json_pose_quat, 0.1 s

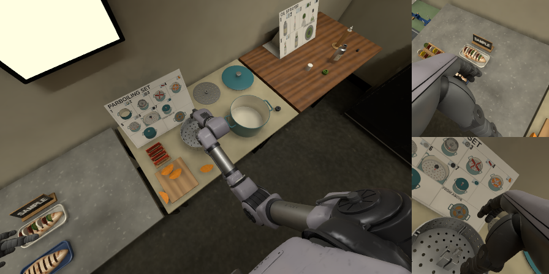R 568 -239 175, 20 0 -98, 98 -5 20, 83, tips 15 -2 124, 25 95 126, 5 96 125, -11 40 66, -27 38 60. L 426 385 445, 3 -51 -86, -47 -77 44, 96, tips 15 12 123, 26 -105 124, 5 -106 125, -16 -106 122, -40 -102 103. Base. Head -35 66. Camera 208 -34 933, 33 -23 -91, -57 -82 0
{"right": {"position": [0.568, -0.239, 0.175], "rotation": [0.070, 0.721, 0.686, 0.072], "gripper": 0.083, "thumb": [0.015, -0.002, 0.124], "index": [0.025, 0.095, 0.126], "middle": [0.005, 0.096, 0.125], "ring": [-0.011, 0.040, 0.066], "little": [-0.027, 0.038, 0.060]}, "left": {"position": [0.426, 0.385, 0.445], "rotation": [0.254, 0.937, -0.228, 0.079], "gripper": 0.096, "thumb": [0.015, 0.012, 0.123], "index": [0.026, -0.105, 0.124], "middle": [0.005, -0.106, 0.125], "ring": [-0.016, -0.106, 0.122], "little": [-0.040, -0.102, 0.103]}, "base": [0.000, 0.000, 0.000], "head": [-0.612, 1.152]}

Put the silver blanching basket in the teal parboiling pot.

{"right": {"position": [0.581, -0.240, 0.136], "rotation": [0.011, 0.724, 0.689, 0.011], "gripper": 0.064, "thumb": [0.015, 0.009, 0.124], "index": [0.024, 0.085, 0.126], "middle": [0.005, 0.086, 0.125]}, "left": {"position": [0.426, 0.385, 0.446]}}
